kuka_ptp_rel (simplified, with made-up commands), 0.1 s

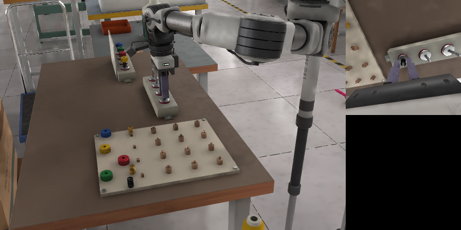R joints -47 104 87 121 76 86 108, 637 -107 54, -1 0 -100, -3 -100 0, 21. Torso joints 586. Base. Camera 862 936 527, -21 -86 -46, -97 25 -4

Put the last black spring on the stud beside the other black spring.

PTP_REL {A1 -0.27, A2 0.51, A3 -1.07, A4 -0.40, A5 -0.99, A6 0.74, A7 0.44}
